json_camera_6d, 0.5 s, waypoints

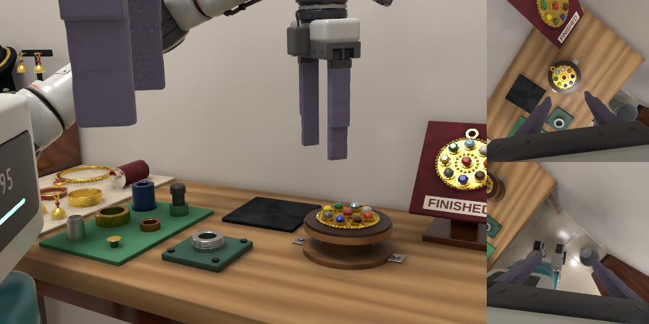R -62 -44 299, 3 97 24, 5 24 -97, 128. L 110 -26 756, 4 97 25, 26 23 -94, 84. Base. Camera 331, -3 -97 -24
{"right": {"position": [-0.062, -0.044, 0.299], "rotation": [0.998, -0.042, 0.042, 0.051, 0.242, -0.969], "gripper": 0.128}, "left": {"position": [0.110, -0.026, 0.756], "rotation": [0.966, -0.100, 0.240, 0.257, 0.228, -0.939], "gripper": 0.084}, "base": [0.000, 0.000, 0.000]}

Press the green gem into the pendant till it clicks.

{"right": {"position": [-0.062, -0.044, 0.299], "rotation": [0.998, -0.043, 0.042, 0.051, 0.242, -0.969], "gripper": 0.128}, "left": {"position": [0.109, -0.030, 0.752], "rotation": [0.966, -0.093, 0.243, 0.258, 0.224, -0.940], "gripper": 0.110}, "base": [0.000, 0.000, 0.000]}
